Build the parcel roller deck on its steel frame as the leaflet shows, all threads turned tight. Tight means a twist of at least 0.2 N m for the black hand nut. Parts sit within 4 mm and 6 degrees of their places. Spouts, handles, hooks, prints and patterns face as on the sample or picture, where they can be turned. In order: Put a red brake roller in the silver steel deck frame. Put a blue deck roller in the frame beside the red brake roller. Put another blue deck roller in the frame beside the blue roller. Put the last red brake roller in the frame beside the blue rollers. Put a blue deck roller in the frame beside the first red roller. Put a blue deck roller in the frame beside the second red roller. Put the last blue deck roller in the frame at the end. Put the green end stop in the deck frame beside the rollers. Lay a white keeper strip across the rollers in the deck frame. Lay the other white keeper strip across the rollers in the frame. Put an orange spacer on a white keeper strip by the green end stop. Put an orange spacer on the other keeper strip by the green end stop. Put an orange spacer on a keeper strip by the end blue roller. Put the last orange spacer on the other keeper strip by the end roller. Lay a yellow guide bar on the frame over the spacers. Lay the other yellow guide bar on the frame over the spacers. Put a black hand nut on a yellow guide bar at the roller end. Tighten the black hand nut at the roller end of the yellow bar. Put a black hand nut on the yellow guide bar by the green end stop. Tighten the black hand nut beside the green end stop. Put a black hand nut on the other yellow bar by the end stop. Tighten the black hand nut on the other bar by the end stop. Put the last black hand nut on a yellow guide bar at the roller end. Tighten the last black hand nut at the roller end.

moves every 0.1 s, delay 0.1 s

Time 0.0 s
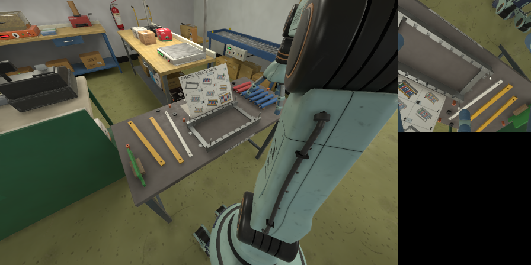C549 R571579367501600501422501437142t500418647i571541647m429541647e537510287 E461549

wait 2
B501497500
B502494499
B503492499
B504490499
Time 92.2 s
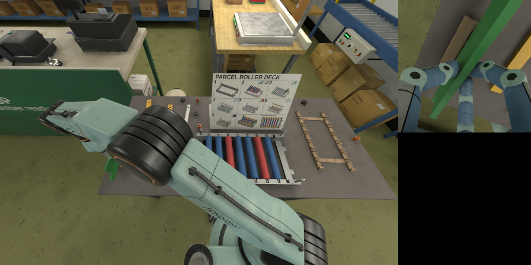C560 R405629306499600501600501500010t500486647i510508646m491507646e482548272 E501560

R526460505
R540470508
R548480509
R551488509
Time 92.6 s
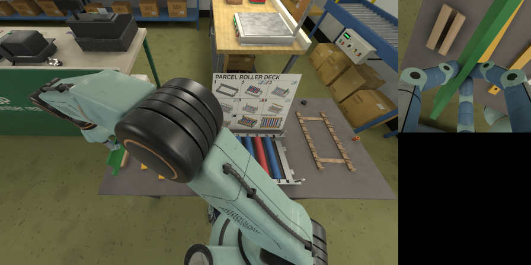C560 R423618309499600501600501500009t500486647i509507645m491507645e495532271 E501560

R552491510500501499500
R552491510
R553492509
R553493507
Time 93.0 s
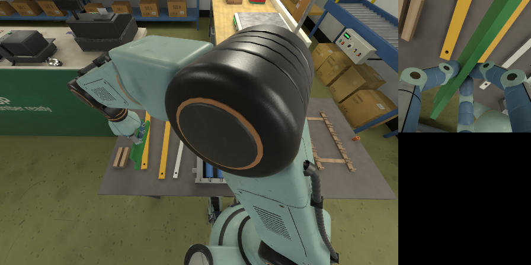C560 R444615313499600501600501499009t500486647i509507645m492507645e512520270 E501560

R553493506
R553493505
R553494504
R554495503
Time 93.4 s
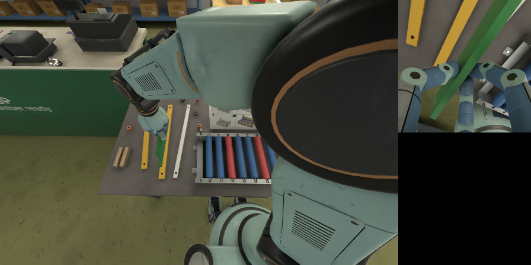C560 R467613315499600501600501499009t500486647i509507645m492507645e528512265 E501560

R554495503
R553496502499501499500
R552497500
R553497499
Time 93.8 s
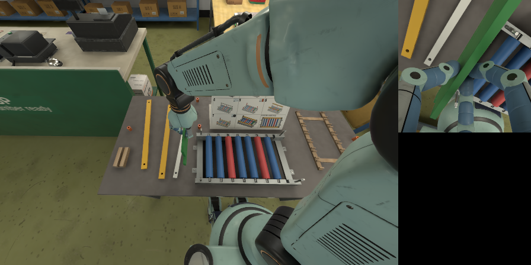C560 R491612316499600501600501498009t500486647i509508645m492507645e541507258 E501560

R553497498
R554498497
R553499497
R553500496
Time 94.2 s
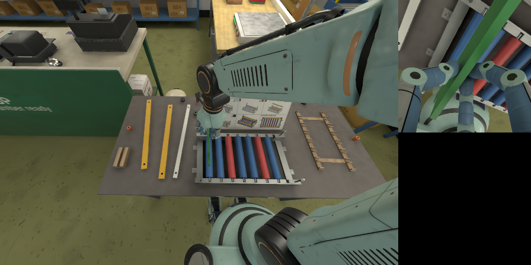C560 R518611314499600501600501498009t500486647i509507645m492507645e550504248 E501560

R554500495
R554501494
R553502494
R553503494
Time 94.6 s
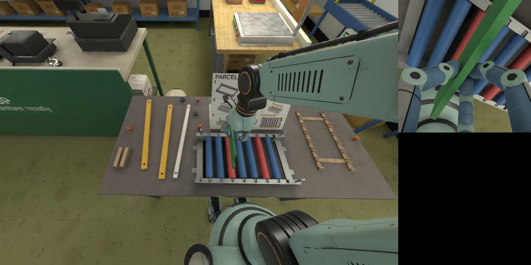C560 R539612312499600501600501498009t500486647i509507645m492507645e552503240 E501560

R553504493
R553506493
R553509493500500499500
R552510493
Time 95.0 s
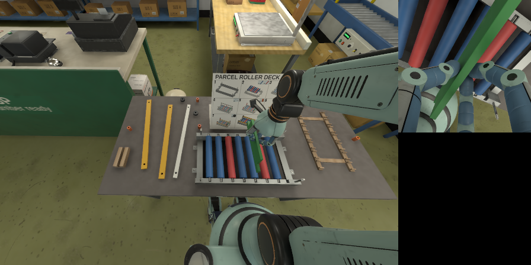C560 R562615308499600501600501498009t500486647i509507645m492507645e550503238 E501560

R552512492
R552514492
R550515492
R546516493
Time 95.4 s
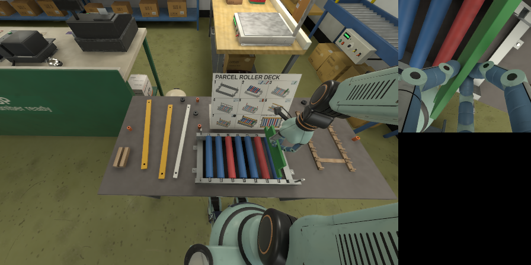C560 R584621304499600501600501498009t500486647i509507645m492507645e552503245 E501560

R535513495
R524508496
R512504498
hold
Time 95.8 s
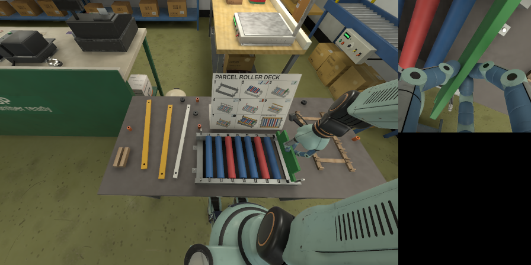C560 R595625302500600501600500498009t500486647i509507645m492507645e556505251 E501560

hold
hold
R500505500501500503500
R501510501501500506500
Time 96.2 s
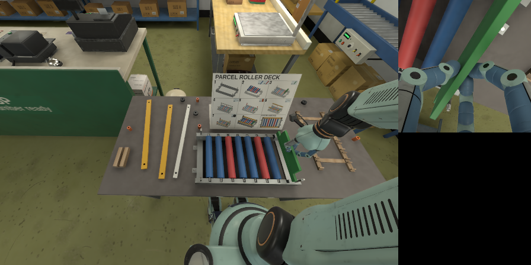C560 R595626302499600501600501498009t500486647i509507645m492507645e557505252 E501560

R502512501501500506500
R501513500501500505500
R500513499
R500512500500500501500
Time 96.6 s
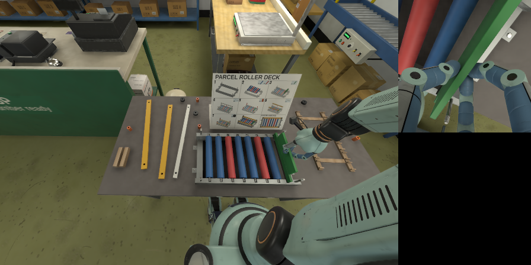C560 R596632302492600502600508498009t500486647i509507645m492507645e561507257 E501560

R500512500
R500512500
R500507500
hold
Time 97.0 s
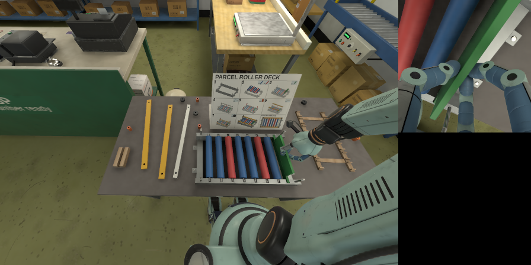C560 R596637302491600502600509499009t500486647i509507645m492507645e564508261 E501560

hold
R500500500
Rt500504497i500497499m500497499
Rt500498499i505501501m494501501
Rt500494499i509503501m491503501
Rt500494500i509503502m490503502
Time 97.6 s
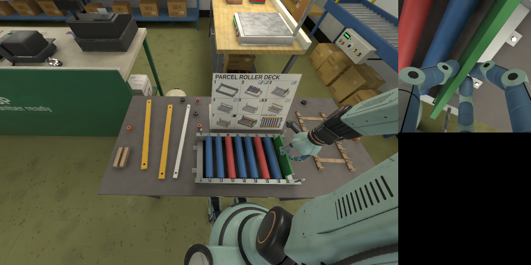C560 R596637302491600502600509499018t500482646i514509646m486509646e564508261 E501560

Rt500495500i507503501
Rt500498500
Ri501500500m499500500
hold
hold
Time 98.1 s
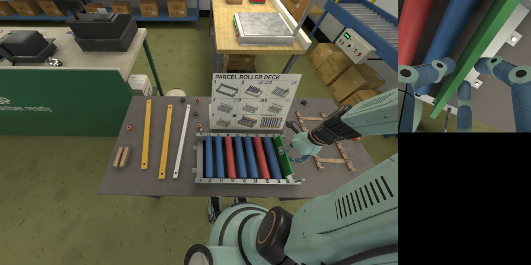C560 R596637302491600502600509499027t500479646i519511647m481510647e564508261 E501560

R500493500
R500486500
R499483500
R500484500
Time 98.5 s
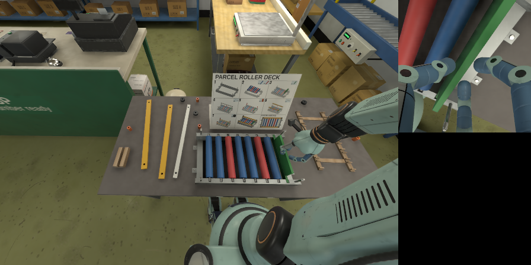C560 R596632302491600502600509498027t500479646i518510647m482510647e561507257 E501560

R500491500
hold
R500500500
hold
Rm500501500
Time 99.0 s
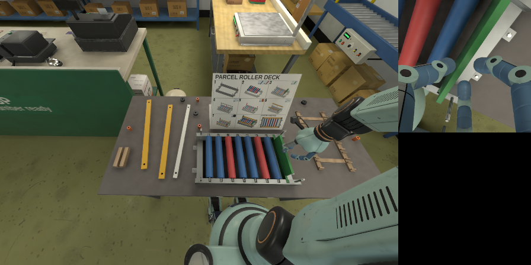C560 R596629302491600502600509499027t500479646i518510647m482510647e560506256 E501560

Rt500491503i507505503m493505503
Rt500473506i524514506m476514506
Rt500452503i542524503m458524503
Rt500451498i545526497m455526497
Rt500467495
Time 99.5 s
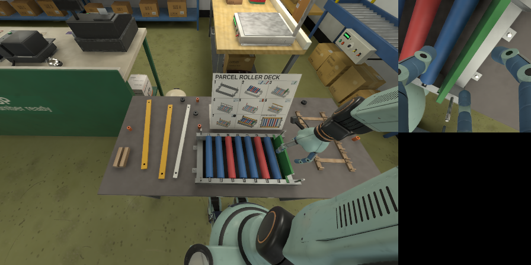C560 R596630302491600502600509499111t500435651i554531652m446531652e560506256 E501560

Rt500481495i517510495m483510495
hold
hold
Rt500500499
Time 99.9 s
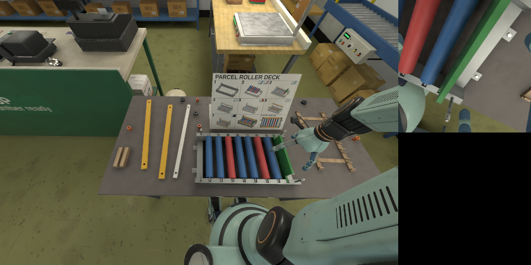C560 R596630302491600502600509499142t500417647i571541647m429541647e560506256 E501560

R499499500t500507500i495497500m505497500
R494494502t500514500i489494500m511494500
R487489504t500513500
R473488508500501499500t500510500i492495499m508495499
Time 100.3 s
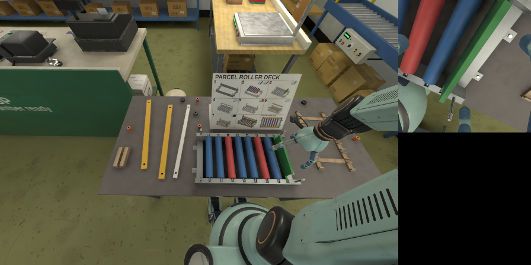C560 R591626303492600502600508498124t500430647i561535647m439535647e558505253 E501560

R460491511t500506500i491495499m508495499
R453494513500501499500t500504500i491495500m509495500
R450498514t500505500i490494500m510494500
R449500515500501500500t500506500i490494500m510494500
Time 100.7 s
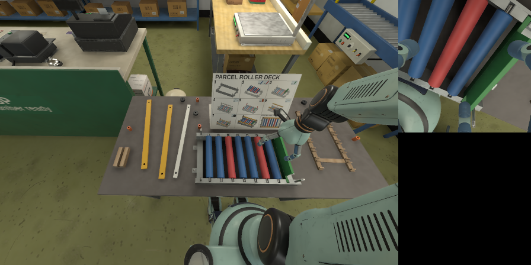C560 R573624309494600502600506497107t500436647i552530647m448530647e553504248 E501560

R449501515500502500500t500507500i490494500m510494500
R450502515500502500500t500508500i490494500m510494500
R449502515500501500500t500508500i490494496m510494497
R449502515500501500500t500508500i490494493m510494493
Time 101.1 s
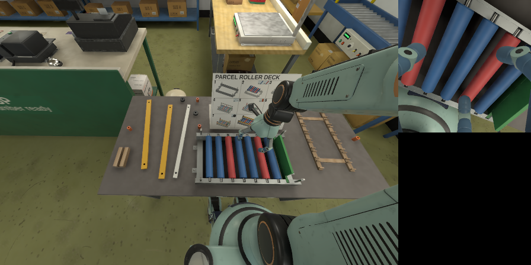C560 R551625315495600502600505494082t500445647i540523646m460523646e552504250 E501560

R450503514500501500500t500508500i489494488m510494489
R450503514500501500500t500509499i489494489m511494489
R449503515500501500500t500512493i496498494m504498494
R449503515500501500500t500512490i497498497m503498496
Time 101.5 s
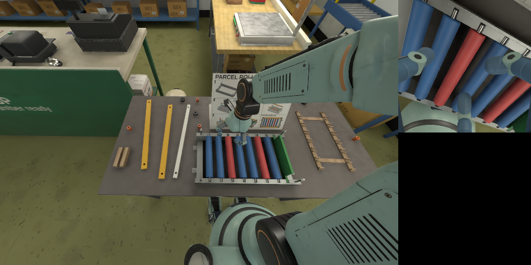C560 R526626323497600502600503493054t500459643i527516634m472516634e548506258 E501560

R449502515500501500500t500513488i498499499m503499498
R450502515500501500500t500510493i500500499m500500499
R449503515500501500500t500502500i496498498m504498498
R450503515500502500500t500496502i499499500m501499500
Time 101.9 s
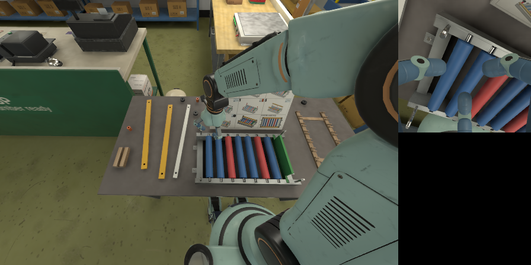C560 R507627328498600501600502491045t500470635i526515633m474515633e540511268 E501560

R450503515t500500498
R452503514500501500500t500503496
R454502513500501499500t500502498i498499499m502499499
R465502510t500503499i495497498m505497498
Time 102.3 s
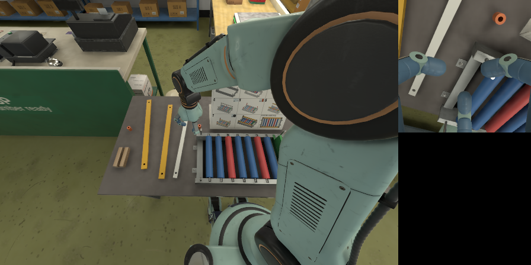C560 R485628335500600501599500489043t500469633i525514633m475514633e529517277 E501560

R477502507t500499500i499500500m501499500
R490500503t500502498i498499499m503499499
R497500501t500501499i503502501m497502501
R500500500
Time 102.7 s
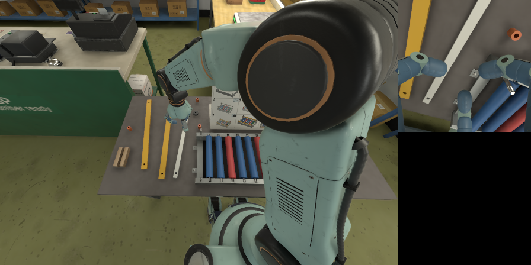C560 R479628336500600501599501489038t500471632i522513632m478513632e525520279 E501560

hold
hold
hold
R500508500
R500518500
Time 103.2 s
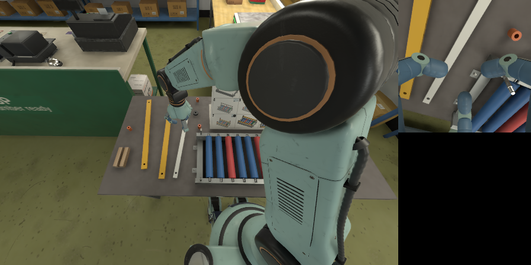C560 R479629336499600501599501489042t500471632i525514632m475514632e525520279 E501560

R499530500
R499539500
R500545499
R500544499
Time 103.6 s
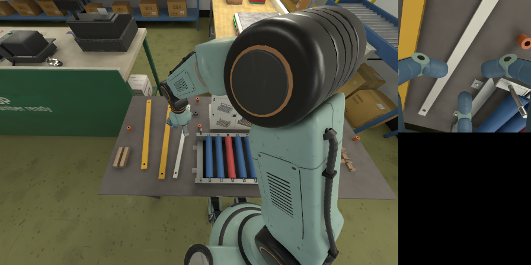C560 R479643336500600501599501489042t500471632i525514632m475515632e521526285 E501560

R500536499
R500526500
R500517500
R500511500
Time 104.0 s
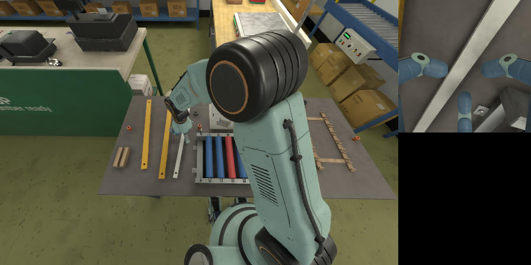C560 R479658336499600501599501489042t500471632i525514632m475515632e517532291 E501560

R500505500
hold
hold
Rt500507500i495497500m505497500
Rt500513500i490494500m510494500
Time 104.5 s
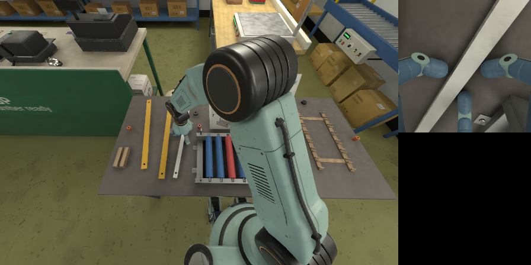C560 R478659336499600501599501489040t500472632i524514633m476514632e516533291 E501560

Ri490494500m510494500
Rt500509500i490494500m510494500
Rt500497499i499499498m501499498
Rt500499497i498497496m502497496
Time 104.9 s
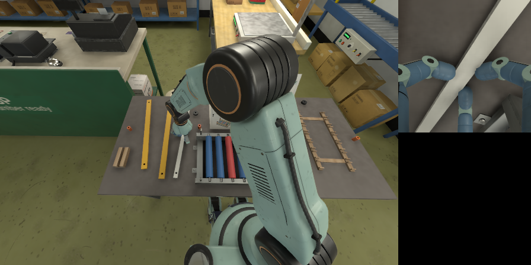C560 R478659336499600501599501489024t500479634i516511634m484511634e517533291 E501560

Rt500501496i497496495m503496495
Ri498497497m502497497
Rt500505498i495496497m505496497
Rm504497498
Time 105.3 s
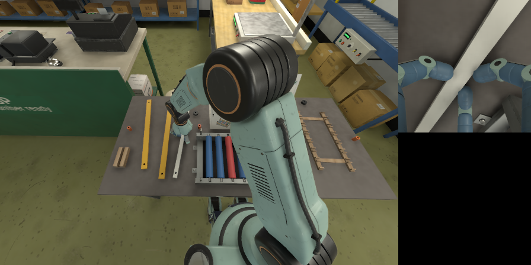C560 R479659336499600501599501489024t500478631i516510631m484510631e517533291 E501560

hold
R500499500i497497499
R500491500t500505498i498497499m502496499
R500481500
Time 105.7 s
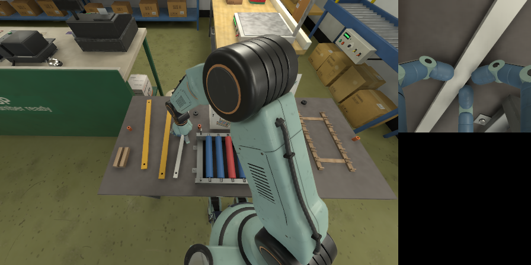C560 R479658336499600501599501489021t500478632i513510631m487510630e517532290 E501560

R501469499
R503458499500498500500
R509453500500494500500i499496498m501496498
R515453500499490500500
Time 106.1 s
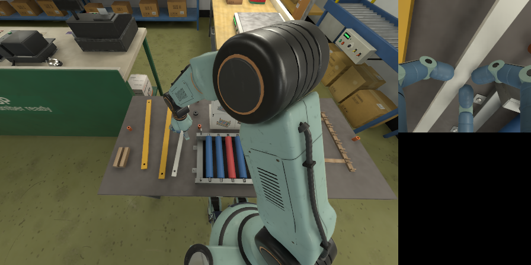C560 R480643336499600502600501492021t500478632i513510631m487510631e523523283 E501560

R524459499499485500500
R531466499500480499500
R536477499500477499500
R537488499499476500500
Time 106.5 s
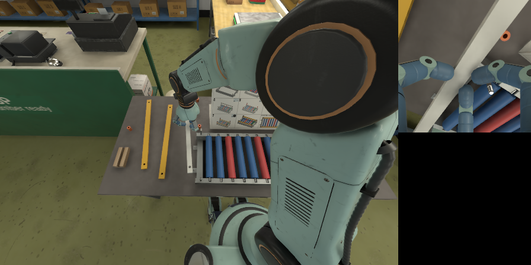C560 R491627335499600501599501517021t500478632i513510631m487510631e533515275 E501560

R538496499499475500500
R539500499500475499500i500495499
R538502498500475499500
R538503498500474499500i498497498m502497498
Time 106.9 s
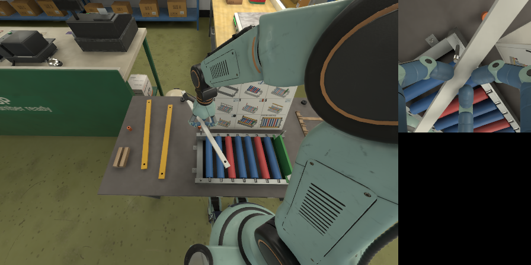C560 R508625335499600501585500552021t500478632i513509631m487510631e540512271 E501560

R538504499500474500500
R538504499500475500500
R538503499500475499500
R538503498500475499500
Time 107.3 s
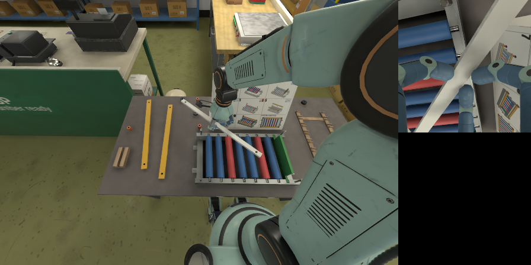C560 R525627334499600501559500581020t500478632i513510631m487510631e546510269 E501560

R538504498500475499500
R538503499501475500500
R536503499500476500500
R533503499500478499500
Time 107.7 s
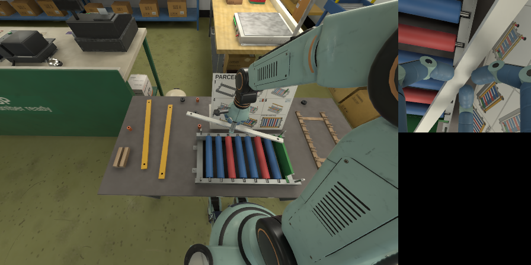C560 R544628333499600501521499598020t500478632i513510631m487510631e550510267 E501560

R526502499500483499500
R517501499500488499500
R508501499
hold
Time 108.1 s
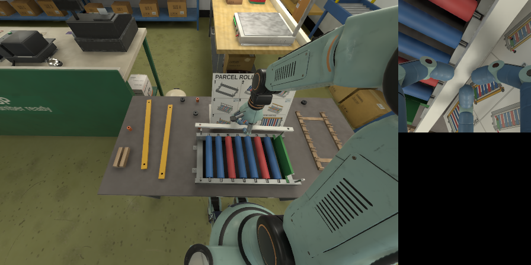C560 R552629333500600501502499600020t500478632i513510631m487510631e552510267 E501560

hold
hold
R500506501500500500500
R501512501
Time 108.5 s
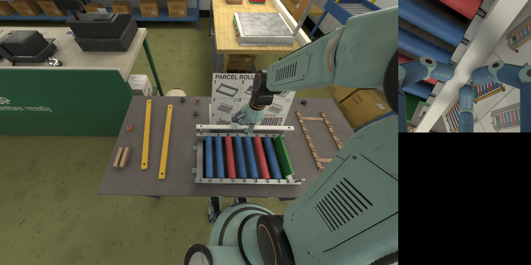C560 R552630333500600501502499600020t500478632i513510631m487510631e552510268 E501560

R501512501
R500508501
R500504500
hold
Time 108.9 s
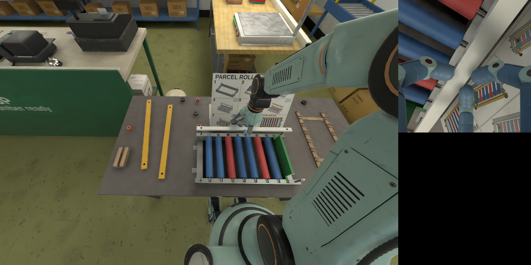C560 R552634333500600501502499600020t500478632i513510631m487510631e552511271 E501560

hold
hold
R500502500
R500506500
R500507500
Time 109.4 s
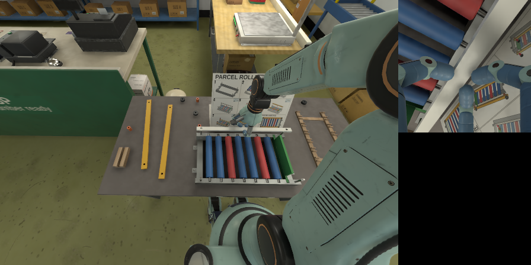C560 R553635333500600501502499600020t500478632i513510631m487510631e552512272 E501560

R500506500
R500504500
hold
hold
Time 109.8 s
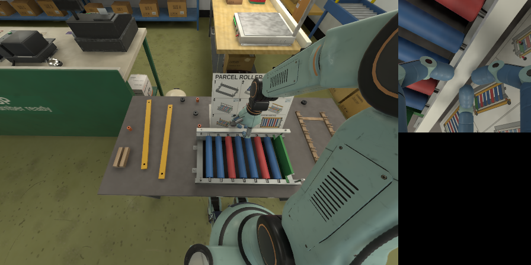C560 R552637333500600501502499600020t500478632i513510631m487510631e552512273 E501560

hold
R499505500500499501500
R499511500
R500515500500500500500
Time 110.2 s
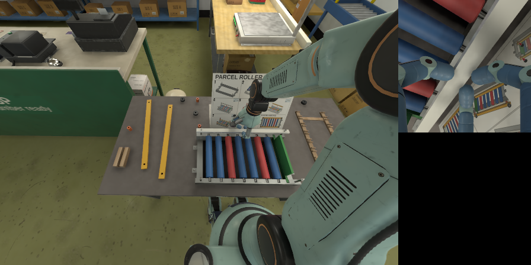C560 R552639333499600501501499600020t500478632i513510631m487510631e552513275 E501560

R500517499
R500515500
R500512500t500504498
R500507500t500502499i502498499m498498499
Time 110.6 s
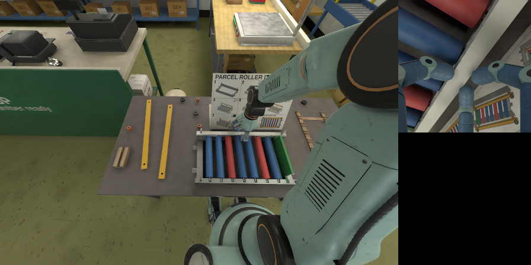C560 R552646333500600501502499600020t500478632i513510631m487510631e552516279 E501560

Rt500496501i508502501m492502501
Rt500493502i512504502m488504502
Rt500492502i511504502m489504502
Rt500493502
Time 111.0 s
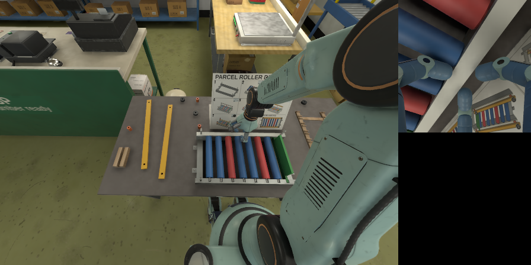C560 R552646333500600501501499600036t500474632i522513632m478513632e552516280 E501560

Rt500494501
Rm499501500
hold
hold
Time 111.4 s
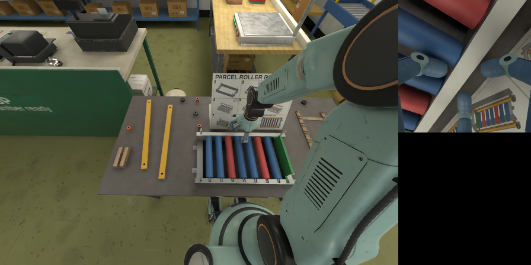C560 R552646333500600501501499600043t500470632i525514633m475515633e552516280 E501560

R500492500
R500481500t500499501
R500469500t500502500
R500462499
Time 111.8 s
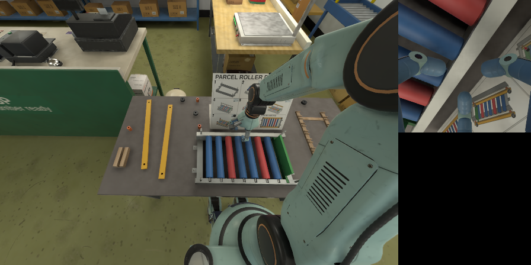C560 R552639333500600501502499600044t500469633i525514633m475515633e552513274 E501560

R500467499
R500477500
R500489501
R500496501
